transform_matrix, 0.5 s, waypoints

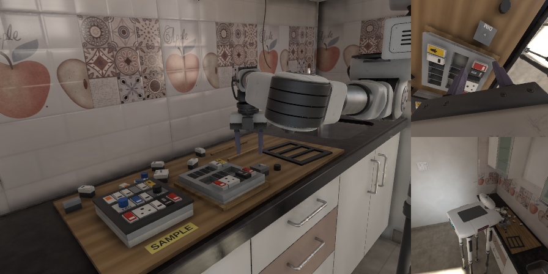R 567 57 942, 0 0 -100, -94 -35 0, 57. Base. Camera 223 790 1219, 55 -79 -27, -83 -55 -7
matrix: 0.349 -0.937 -0.002 0.567 -0.937 -0.349 -0.001 0.057 0.000 0.002 -1.000 0.942; gripper: 0.057
base: 0.000 0.000 0.000

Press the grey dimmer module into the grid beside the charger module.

matrix: 0.938 -0.346 -0.003 0.563 -0.346 -0.938 0.002 -0.004 -0.004 -0.001 -1.000 0.922
base: 0.000 -0.001 0.000
